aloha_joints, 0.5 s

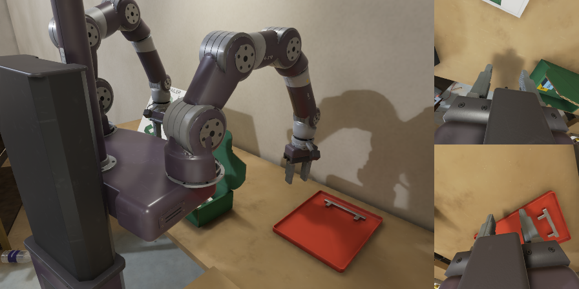R joints 14 33 42 72 1 33 -70, 476 -289 899, 0 1 -100, 82 -57 0, 49. L joints 6 -2 62 93 0 26 -6, 366 219 947, 1 0 -100, 0 -100 0, 56. Torso joints 765. Base. Camera -363 -539 1396, 75 52 -41, 58 -82 2
[0.102, -0.036, 1.088, 1.617, 0.007, 0.462, -0.110, 0.60, 0.241, 0.573, 0.728, 1.259, 0.014, 0.578, -1.216, 0.53, 0.765, 0.000, 0.000, 0.000]

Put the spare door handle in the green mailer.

[0.101, -0.036, 1.088, 1.617, 0.005, 0.463, -0.108, 0.60, 0.465, 0.927, 0.508, 0.908, 0.006, 0.791, -1.759, 0.53, 0.765, 0.000, 0.000, 0.000]
